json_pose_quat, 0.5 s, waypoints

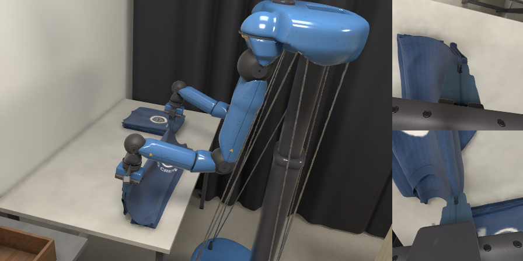R 479 -297 139, 13 1 -99, 99 3 13, 4. L 466 320 137, 13 0 -99, 99 2 13, 4. Base. Camera 61 1271 945, 15 -88 -45, -97 -22 10
{"right": {"position": [0.479, -0.297, 0.139], "rotation": [0.046, 0.694, 0.716, 0.049], "gripper": 0.004}, "left": {"position": [0.466, 0.320, 0.137], "rotation": [0.045, 0.697, 0.714, 0.046], "gripper": 0.004}, "base": [0.000, 0.000, 0.000]}

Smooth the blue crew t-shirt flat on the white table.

{"right": {"position": [0.495, -0.296, 0.122], "rotation": [0.045, 0.694, 0.717, 0.047], "gripper": 0.005}, "left": {"position": [0.482, 0.321, 0.121], "rotation": [0.038, 0.697, 0.715, 0.040]}}
